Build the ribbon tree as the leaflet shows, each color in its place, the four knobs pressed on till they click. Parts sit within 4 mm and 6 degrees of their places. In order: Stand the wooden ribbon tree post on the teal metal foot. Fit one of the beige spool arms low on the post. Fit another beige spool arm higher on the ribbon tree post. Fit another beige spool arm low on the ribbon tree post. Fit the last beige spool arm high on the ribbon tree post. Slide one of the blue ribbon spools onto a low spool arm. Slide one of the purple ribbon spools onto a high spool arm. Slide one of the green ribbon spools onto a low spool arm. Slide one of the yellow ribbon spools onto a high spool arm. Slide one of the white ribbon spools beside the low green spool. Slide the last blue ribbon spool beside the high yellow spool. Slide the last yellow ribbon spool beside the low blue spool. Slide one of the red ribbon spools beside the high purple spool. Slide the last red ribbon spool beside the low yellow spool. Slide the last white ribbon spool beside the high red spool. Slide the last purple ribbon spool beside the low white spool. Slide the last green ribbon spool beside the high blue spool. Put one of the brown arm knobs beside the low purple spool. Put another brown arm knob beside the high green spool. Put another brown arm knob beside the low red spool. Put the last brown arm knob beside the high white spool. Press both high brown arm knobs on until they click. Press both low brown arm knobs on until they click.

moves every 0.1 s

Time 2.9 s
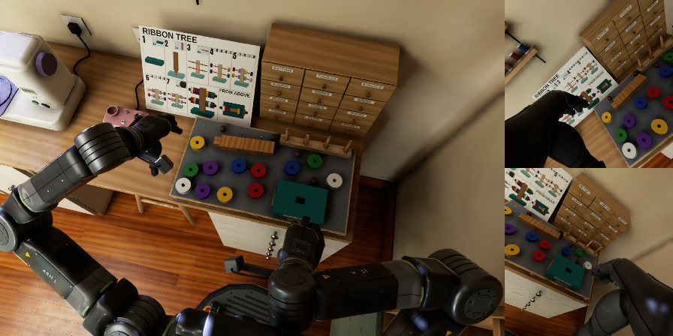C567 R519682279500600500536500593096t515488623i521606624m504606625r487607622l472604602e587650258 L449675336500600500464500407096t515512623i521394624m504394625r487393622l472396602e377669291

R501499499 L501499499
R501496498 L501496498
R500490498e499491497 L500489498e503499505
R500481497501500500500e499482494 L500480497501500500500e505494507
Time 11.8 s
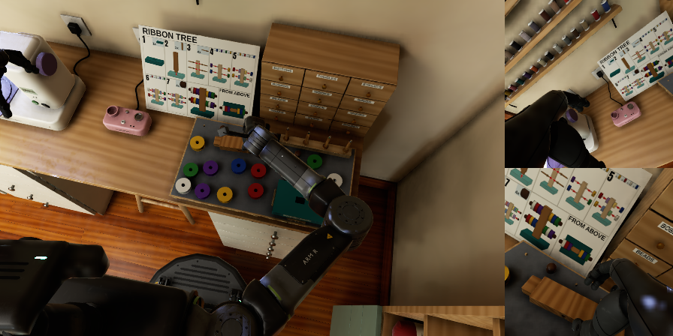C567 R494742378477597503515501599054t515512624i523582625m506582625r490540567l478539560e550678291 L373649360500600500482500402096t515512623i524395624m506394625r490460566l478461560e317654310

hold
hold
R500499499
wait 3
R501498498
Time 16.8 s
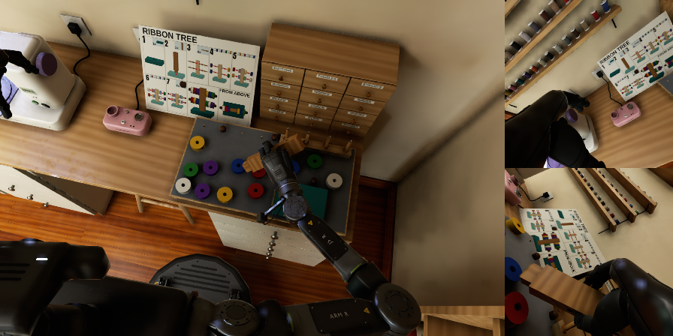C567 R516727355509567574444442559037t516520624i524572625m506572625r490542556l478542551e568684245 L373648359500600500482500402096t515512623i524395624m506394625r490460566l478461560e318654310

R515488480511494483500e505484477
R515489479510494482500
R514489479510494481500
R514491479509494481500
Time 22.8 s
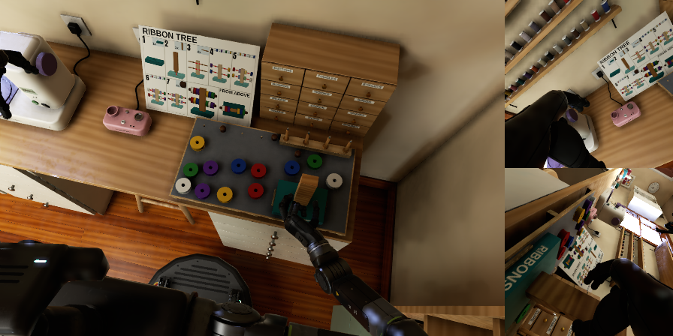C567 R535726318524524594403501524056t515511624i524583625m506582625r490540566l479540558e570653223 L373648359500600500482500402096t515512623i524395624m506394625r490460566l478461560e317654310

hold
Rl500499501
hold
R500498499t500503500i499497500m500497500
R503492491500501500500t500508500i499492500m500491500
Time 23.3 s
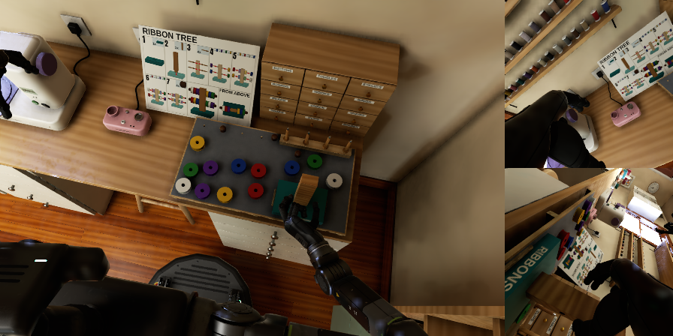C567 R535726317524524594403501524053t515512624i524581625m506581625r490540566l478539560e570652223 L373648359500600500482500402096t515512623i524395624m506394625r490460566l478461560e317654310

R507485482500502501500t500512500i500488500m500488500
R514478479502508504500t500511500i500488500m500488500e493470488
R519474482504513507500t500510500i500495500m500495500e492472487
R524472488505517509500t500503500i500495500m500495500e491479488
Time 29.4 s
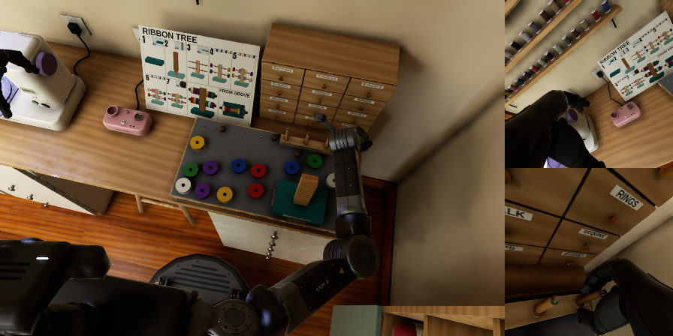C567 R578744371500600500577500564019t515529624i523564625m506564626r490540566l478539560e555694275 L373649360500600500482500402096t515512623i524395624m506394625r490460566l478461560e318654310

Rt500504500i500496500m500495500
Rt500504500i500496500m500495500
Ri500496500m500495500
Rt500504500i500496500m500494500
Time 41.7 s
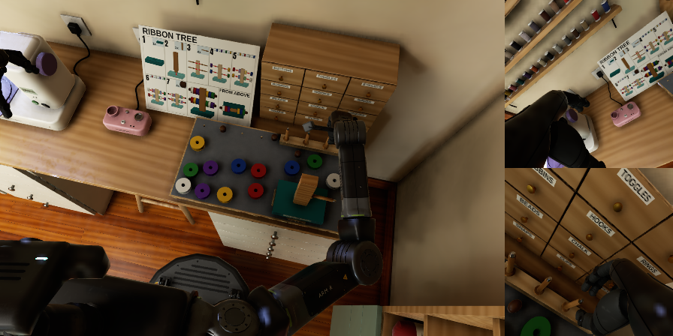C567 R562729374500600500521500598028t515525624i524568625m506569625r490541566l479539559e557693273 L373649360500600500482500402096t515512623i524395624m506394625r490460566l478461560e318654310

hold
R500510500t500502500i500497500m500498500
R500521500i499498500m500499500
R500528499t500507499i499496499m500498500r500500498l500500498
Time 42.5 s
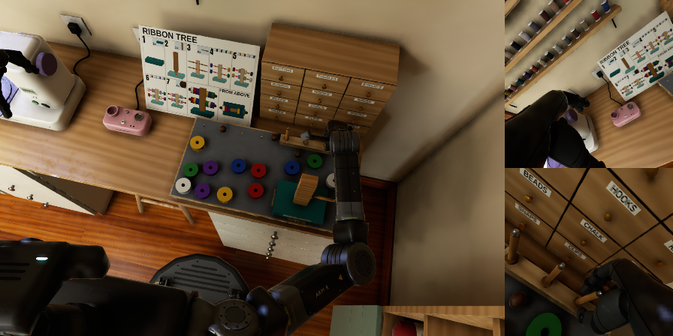C567 R562743375500600500521500598022t515529624i523565626m506566625r490540566l479539559e554698273 L373649360500600500482500402096t515512623i524395624m506394625r490460566l478461560e318654310

Rt500499500i500502500m500499500
R500500499
Ri500501500
hold
Rt500504500i500495500m500496500
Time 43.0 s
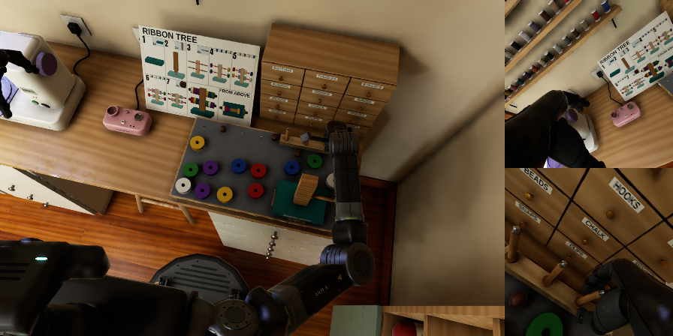C567 R562744375500600500521500598022t515528624i524566625m506565625r490540566l479539559e554699273 L373649360500600500482500402096t515512623i524395624m506394625r490460566l478461560e318654310

hold
Rt500504500i500495500m500496500
Rt500504500i500494500m500496500
Ri500495500m500496500
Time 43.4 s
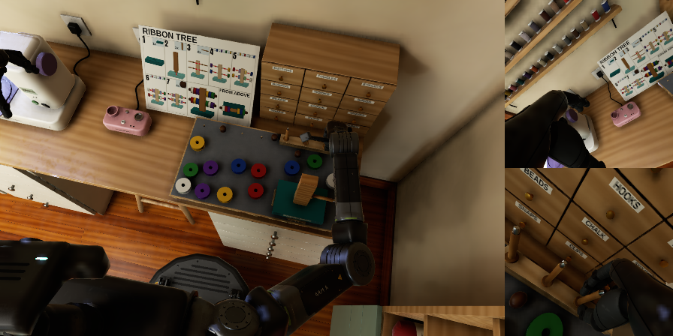C567 R562744375500600500521500598011t515533624i524559626m506560625r490540566l479539559e554699273 L373649360500600500482500402096t515512623i524395624m506394625r490460566l478461560e318654310

Rt500503500i500494499m500496500
Rt500504500i500494499m500496500
Ri500495500m500496500
Rt500504500i500499500m500496500
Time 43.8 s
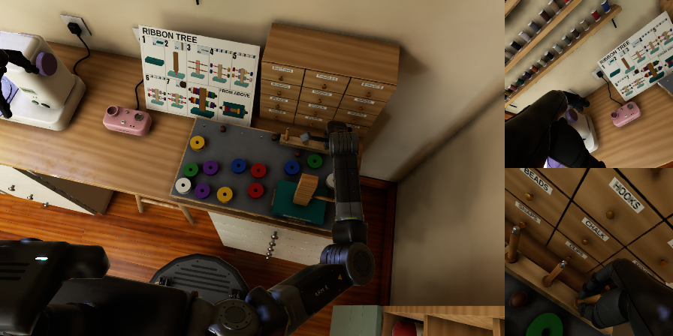C567 R562744375500600500521500598003t515536624i524553626m506556625r490540566l479539559e554699273 L373649360500600500482500402096t515512623i524395624m506394625r490460566l478461560e318654310

Rt500501500m499500500
Rt500505498i499498499m500499499r500500499
Rt500508497i499496498m500497498r500500497l501500497
R500493499t500506498i499496499
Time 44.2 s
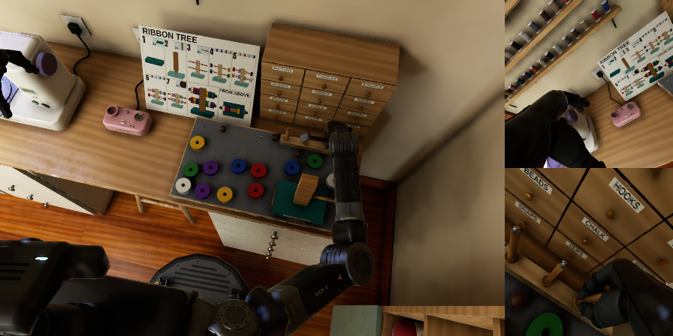C567 R562744375500600500521500598001t515538624i524553625m506556625r490540564l479539558e554699273 L373649360500600500482500402096t515512623i524395624m506394625r490460566l478461560e318654310

R500482499i499496499r500500497
R500474498501500503500r500500497l500500498
R501475497502500507500l500500498
R502480493502500513500r500500497l500500498
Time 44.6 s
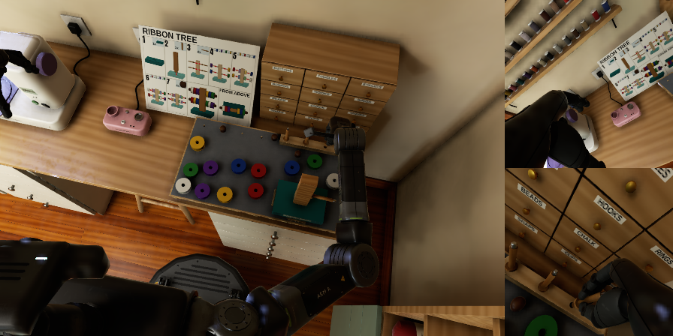C567 R562736374494600501521500598001t515538624i524553625m506555625r491540561l479539555e555696272 L373649360500600500482500402096t515512623i524395624m506394625r490460566l478461560e318654310

R503482488503500518500e510493488
R503483483504500521500r499501498l500501498
R503483480504500521500
R502484478504500522500
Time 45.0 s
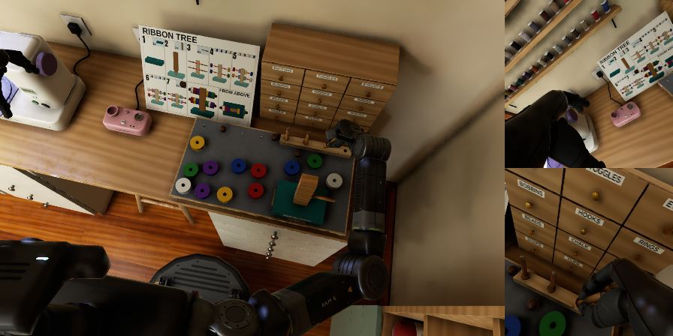C567 R562730368469595506521501598001t515538624i524553625m506555625r490541559l478540553e559695266 L373648359500600500482500402096t515512623i524395624m506394625r490460566l478461560e318654310

R503485476503501522500t501506499r500501499l500501499
R503486473503501522500
R502487472504501522500r500501499
R501488471504501522500t502507498r500501499
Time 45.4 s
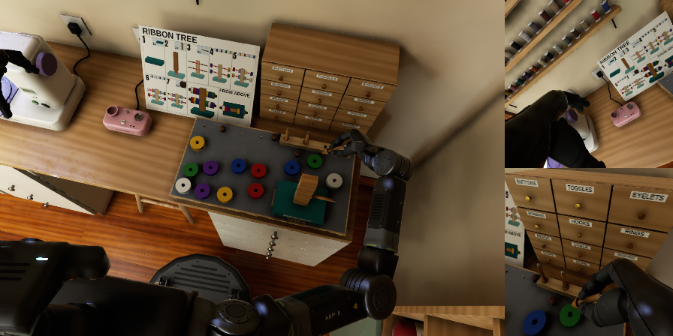C567 R562724358443581511522502597001t515538624i524553625m506555625r490542558l478541552e562695257 L373648359500600500482500402096t515512623i524395624m506394625r490460566l478461560e318654310

R501488470504501522500t502508497i499496498m499496498l500501499
R501488469504501522500t502509497m499495498r500501499
R501490468503501522500t501508497i499495498r500501499
R500491467503502522500
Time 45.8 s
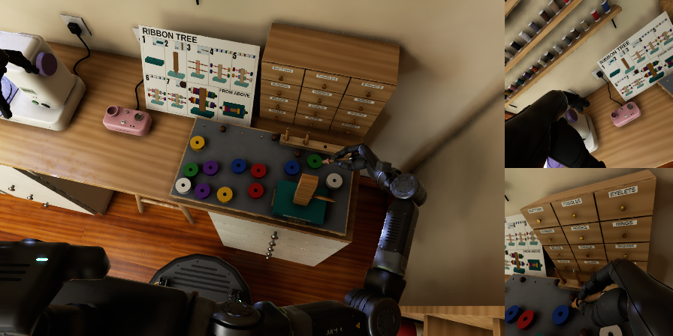C567 R562720347422561516523504597000t516539624i524552625m506555625r490543557l478542551e563697246 L373648359500600500482500402096t515512623i524395624m506394625r490460566l478461560e318654310

R499491467504502522500m500495498r500500499
R499491467504502522500
R498492467504502522500
R497493466504502522500
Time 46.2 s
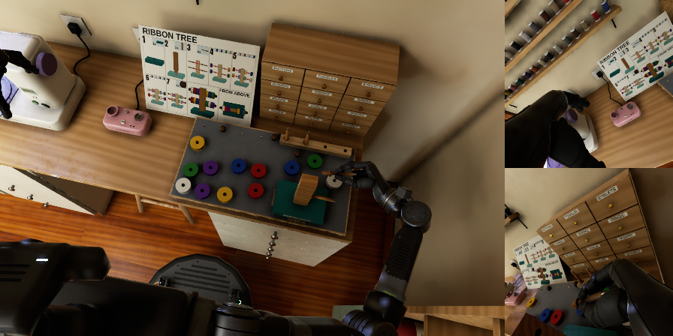C567 R561716334409536522525506597000t516539624i524551625m506555625r490543556l478542551e561701234 L373648359500600500482500402096t515512623i524395624m506394625r490460566l478461560e318654310

R496494467505502522500
R495495470505502521500
R493496474505502520500e485516477
R493497481504502517500e486514482
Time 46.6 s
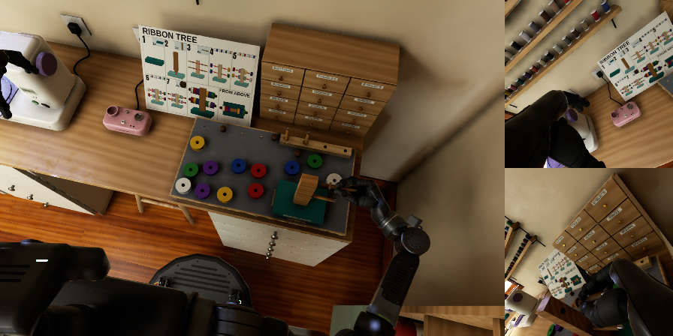C567 R559713323404508527527506596000t516539624i524551625m506555625r490543556l478542551e556708224 L373648359500600500482500402096t515512623i524395624m506394625r490460566l478461560e318654310

R493498488503502513500
R495499495502501508500t500506498i499497499
R496499498501500504500t500505499i499498500m500496499
Rr500500501
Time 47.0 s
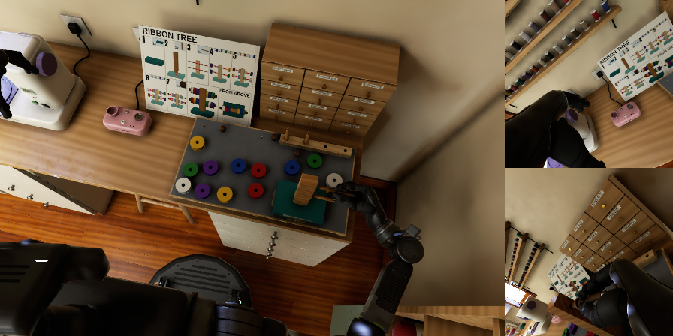C567 R557712321404498528528507596000t515538624i524552625m506555625r490543556l478542551e552711221 L373648359500600500482500402096t515512623i524395624m506394625r490460566l478461560e318654310

Rm500496498l501499501
R500500501
hold
hold
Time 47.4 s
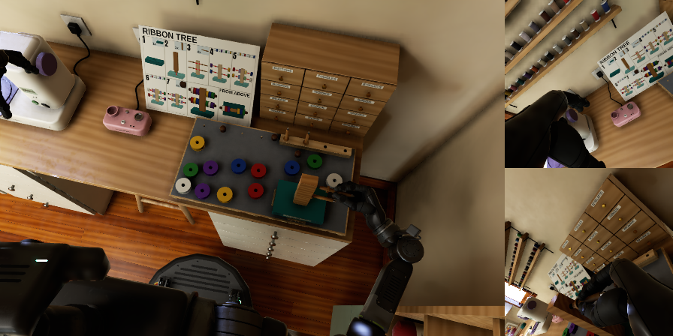C567 R557712321404498528528507596000t515538624i523552626m506555625r490543557l479541552e552711221 L373648359500600500482500402096t515512623i524395624m506394625r490460566l478461560e318654310

R498499501
R497499502499499499500
R496499502
R497499502500499498500
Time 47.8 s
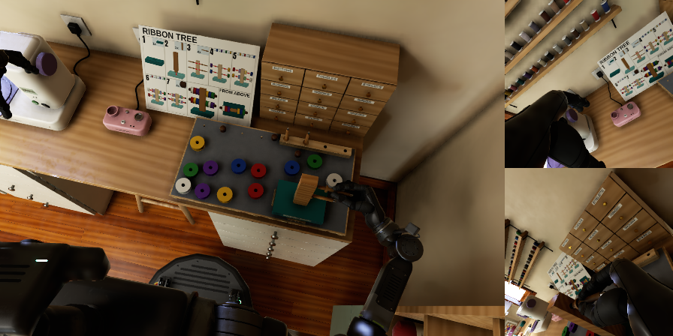C567 R556712322404499527527507596000t515538624i523552626m506555625r490543557l479541552e553711221 L373648359500600500482500402096t515512623i524395624m506394625r490460566l478461560e318654310

R497498502500499498500
R497498502500498498500
R496498502
R495499502
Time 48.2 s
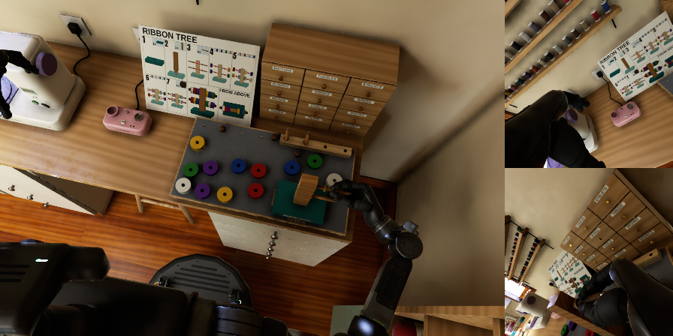C567 R555712322403501525525507597000t515538624i523552626m506555625r490543557l479541552e553710222 L373648359500600500482500402096t515512623i524395624m506394625r490460566l478461560e318654310

R494499502
R494500502
R494499502t499506498
R494499502
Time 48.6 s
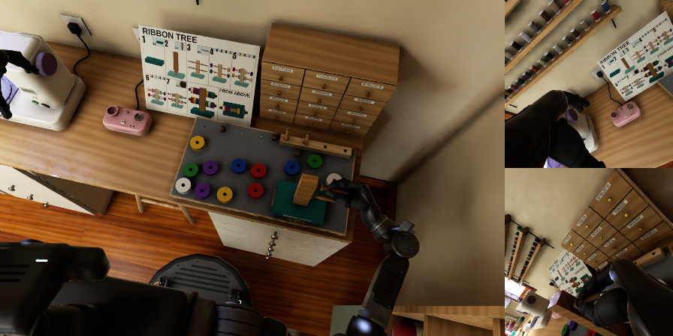C567 R553712323403501525525507597000t515538624i523552625m506555625r490543557l479541552e553711221 L373648359500600500482500402096t515512623i524395624m506394625r490460566l478461560e318654310

R493500502
R493500501
R494500501
R495499501
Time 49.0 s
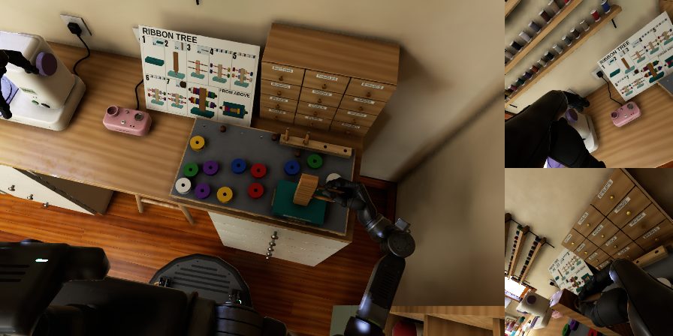C567 R551712323403501525525507597000t515538624i523552625m506555625r490543557l479541552e552712221 L373648359500600500482500402096t515512623i524395624m506394625r490460566l478461560e318654310

R495499502
R495499501
hold
hold
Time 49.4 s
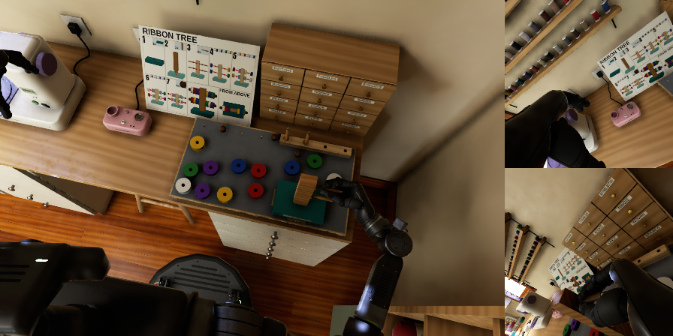C567 R549712323403501525525507596000t515538624i523552625m506555625r490543557l479541552e552712220 L373648359500600500482500402096t515512623i524395624m506394625r490460566l478461560e318654310

hold
R500500501
Rt500504499m500497499
Rt500501500i500499500m500499500
Rt500499500i500501500m500501500
Rt500499500i500502500m500501500
Rt500498500i500502500m500502500
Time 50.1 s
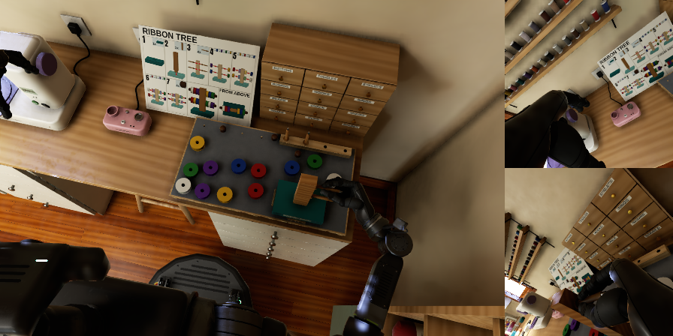C567 R549712324403501525525507596002t515537624i524552626m506556625r490543557l479541552e552712221 L373648359500600500482500402096t515512623i524395624m506394625r490460566l478461560e318654310

Rt500497500i500503500m500503500
Rt500494500i500507500m500506500r500499501l500500501
R499499500t500490500i500514500m500511500r500498504
Ri500513500r500500504l500498505
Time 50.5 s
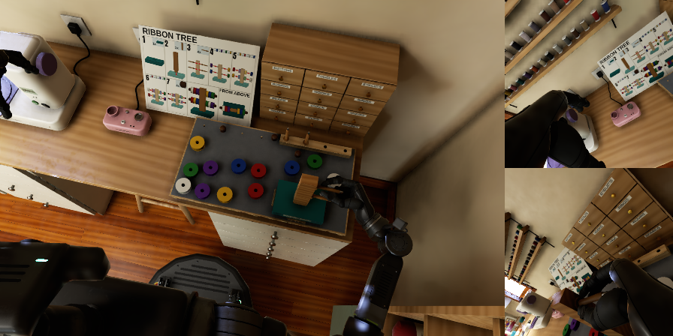C567 R549712324403501525525507597015t515531625i524560626m506563625r490542558l478541553e552712221 L373648359500600500482500402096t515512623i524395624m506394625r490460566l478461560e318654310

Rr500499503
Rm501502500r500500502l500500503
Rr500500502l500500502
Rr500500502
Rr500500502l500500502
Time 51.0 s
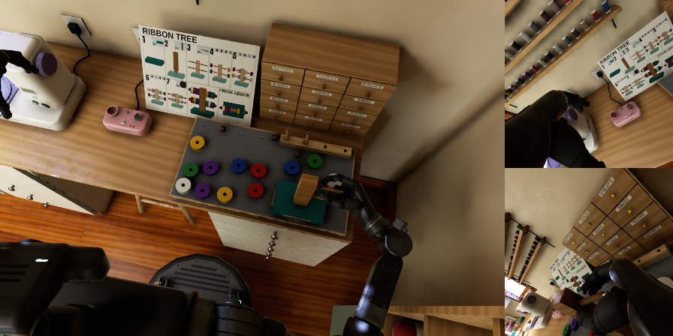C567 R549712324403501525525507596028t515526625i524569626m507569626r490541563l478539558e552712220 L373648359500600500482500402096t515512623i524395624m506394625r490460566l478461560e318654310

R501499500r500500502l501500501
R510499498r500500502l501500501
R519499496
R527499494r500499501
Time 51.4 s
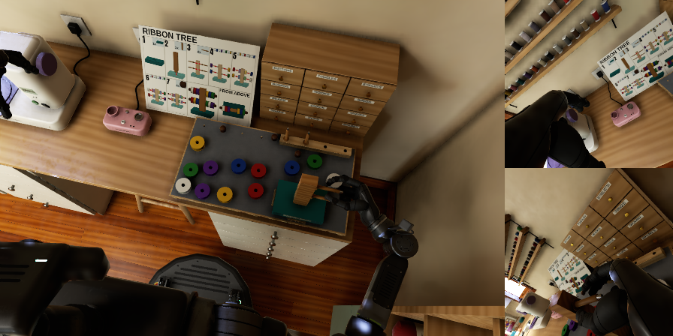C567 R554712322403501525525507597028t515525625i524569626m507569626r490541565l479539559e552711221 L373648359500600500482500402096t515512623i524395624m506394625r490460566l478461560e318654310

R530500493
R527499493
R521499495e508491506
R511499497
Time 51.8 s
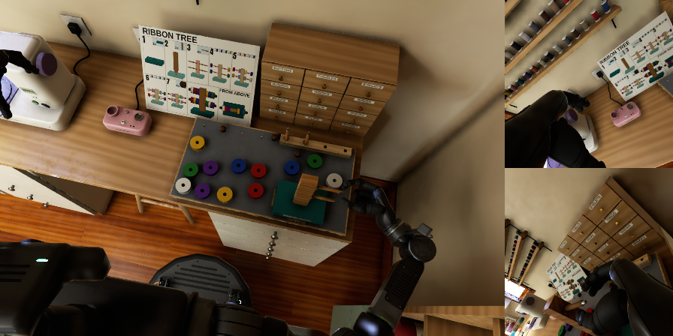C567 R564712320403501525525507596028t515525625i524569626m507569626r490540566l479539559e555709224 L373648359500600500482500402096t515512623i524395624m506394625r490460566l478461560e318654310

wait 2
R499499501
hold
Re497505502
Re492512506
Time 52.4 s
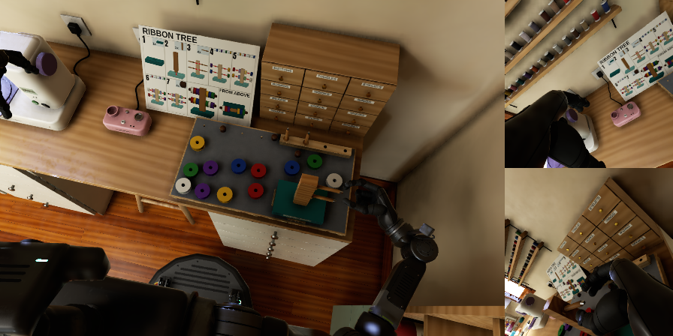C567 R564712320403501525525507596028t515525625i524569626m507569626r490540566l479539559e555708225 L373648359500600500482500402096t515512623i524395624m506394625r490460566l478461560e318654310

Re487518510
Re485520513
Re487517512
hold
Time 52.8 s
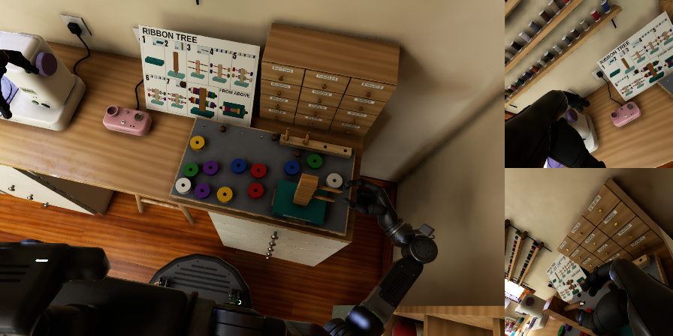C567 R564712320403501525525507596028t515525625i524569626m507569626r490540566l479539559e550715229 L373648359500600500482500402096t515512623i524395624m506394625r490460566l478461560e318654310

hold
R500499500
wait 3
R498499502 B500500499
R496499504 B500499497
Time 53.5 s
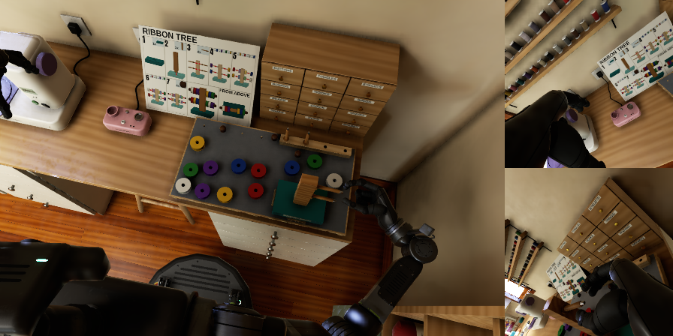C567 R564712320403501526526507596028t515525625i524569626m507569626r490540566l479539559e550716230 L373648359500600500482500402096t515512623i524395624m506394625r490460566l478461560e318654310

R493499506500499500500 B500497494
R490500509500498500500 B501496491
R488500512500497500500 B501495488
R486500514500497500500 B501494486
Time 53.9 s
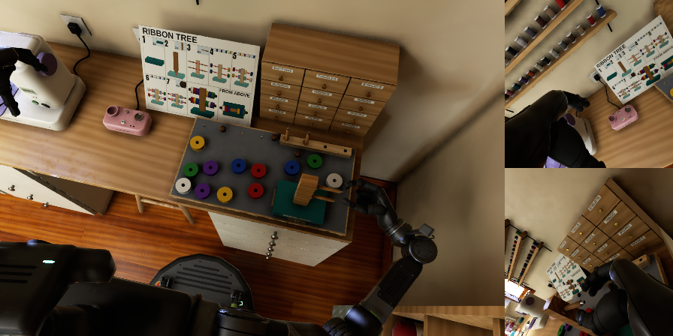C567 R564712320403501525525507596028t515525625i524569626m507569626r490540566l479539559e551717229 L379648361500600500479500402096t515512623i524395624m506394625r490460566l478461560e321654313

R483499516500497500500 B501493484
R481500517500496500500 B501493482
R479500520500496500500 B501492480
R477499521500495500500 B502491479
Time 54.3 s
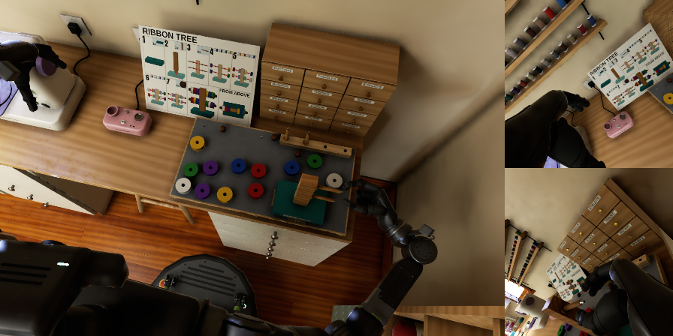C567 R564712320403501526526507596028t515525625i524569626m507569626r490540566l479539559e552718227 L388648364500600500474500403096t515512623i524395624m506394625r490460566l478461560e328654319

R476499522500495500500 B502490478
R476499523499495500500 B501490477
R475500524499495500500 B501490476
R474499523500495500500 B502490476
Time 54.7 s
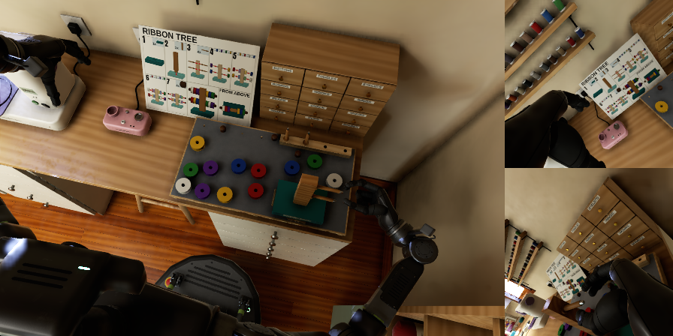C567 R564712320403501525525507596028t515525625i524569626m507569626r490540566l479539559e554719226 L401648366500600500468500405096t515512623i524395624m506394625r490460566l478461560e337654325

R473499523500495500500 B502490476
R475499523500495500500 B501490476
R476499523500496500500 B501490477
R477499521500496500500 B502491478
